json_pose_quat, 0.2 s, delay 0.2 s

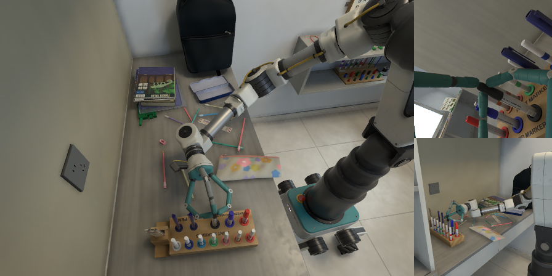R 574 98 141, -8 100 -1, -1 -1 -100, 13, tips 0 -13 167, 11 6 167, -12 7 167. Base. Camera 622 250 697, -12 -60 -79, -97 23 -3
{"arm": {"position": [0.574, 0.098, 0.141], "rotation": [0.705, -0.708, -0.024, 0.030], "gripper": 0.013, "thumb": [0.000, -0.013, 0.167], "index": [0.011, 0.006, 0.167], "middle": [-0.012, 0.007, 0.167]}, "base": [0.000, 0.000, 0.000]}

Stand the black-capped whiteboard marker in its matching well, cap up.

{"arm": {"position": [0.575, 0.098, 0.130], "rotation": [0.704, -0.709, -0.024, 0.030], "gripper": 0.000, "thumb": [0.000, -0.011, 0.166], "index": [0.007, 0.004, 0.165], "middle": [-0.008, 0.005, 0.165]}}
